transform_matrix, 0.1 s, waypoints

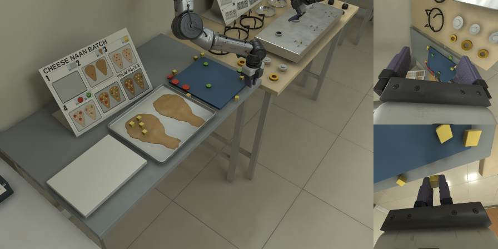R 307 -1 52, 0 0 -100, -29 96 0, 16. L 156 247 292, -64 -31 -71, 64 30 -71, 94. Base. Camera 1310 -779 1065, -63 29 -72, 41 91 1
right matrix: -0.956 -0.292 0.003 0.307 -0.292 0.956 0.000 -0.001 -0.003 0.000 -1.000 0.052; gripper: 0.016
left matrix: -0.431 0.640 -0.636 0.156 0.902 0.302 -0.307 0.247 -0.004 -0.707 -0.708 0.292; gripper: 0.094
base: 0.000 0.000 0.000

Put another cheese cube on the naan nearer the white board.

right matrix: -0.957 -0.292 0.000 0.306 -0.292 0.957 -0.001 0.000 0.000 -0.001 -1.000 0.058; gripper: 0.012
left matrix: -0.443 0.632 -0.635 0.156 0.896 0.316 -0.311 0.247 0.004 -0.708 -0.707 0.292
